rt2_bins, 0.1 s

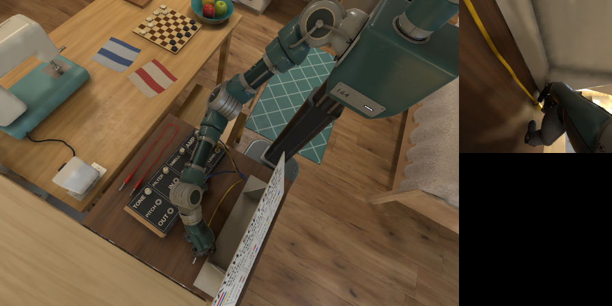R 640 -119 0, 58 1 -81, 0 100 1, 26, tips 16 18 106, 16 75 107, 7 43 74, -10 40 66, -21 39 59. Base. Camera 616 -125 796, -38 -10 -92, -55 83 13

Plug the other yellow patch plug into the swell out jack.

0 128 128 128 128 128 130 199 129 132 128 129 124 128 128 128 128 128 128 128 128 128 128 128 128 128
